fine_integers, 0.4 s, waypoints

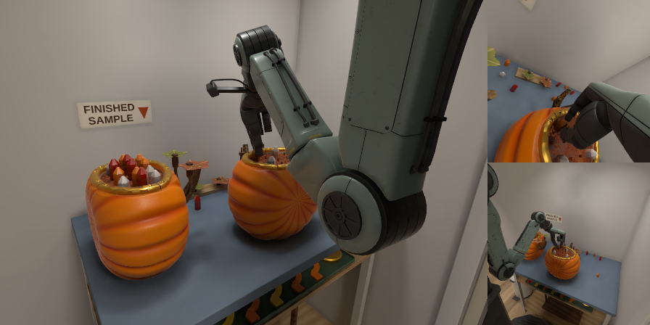R 421 -194 229, -12 -16 -98, 73 -68 3, 6, tips 18 39 149, 21 74 150, 9 54 75, -14 51 67. Base. Camera -13 336 414, 64 -70 -31, -74 -68 2
42087,-19373,22868,27726,12100,-2622,617,1837,3877,14853,2121,7410,14979,852,5398,7535,-1426,5142,6727,0,0,0

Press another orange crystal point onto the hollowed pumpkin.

46023,-15508,24357,24863,16424,-2738,751,1847,3726,14834,2123,7486,14977,852,5298,8035,-1326,5042,7327,-44,0,0
